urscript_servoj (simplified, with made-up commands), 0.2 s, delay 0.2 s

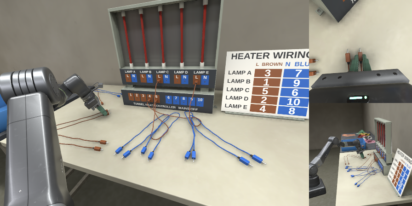R joints -27 64 38 -25 79 94, 768 185 19, 20 -37 -91, -88 -47 0, 12. Torso joints 322. Base. Camera 45 -176 430, 89 8 -45, 5 -99 -9
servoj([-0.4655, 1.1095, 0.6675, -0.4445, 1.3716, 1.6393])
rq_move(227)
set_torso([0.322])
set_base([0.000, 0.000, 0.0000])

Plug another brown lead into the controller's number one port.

servoj([-0.4611, 1.0652, 0.6431, -0.4403, 1.4149, 1.5650])
rq_move(255)
set_base([0.000, 0.000, 0.0001])
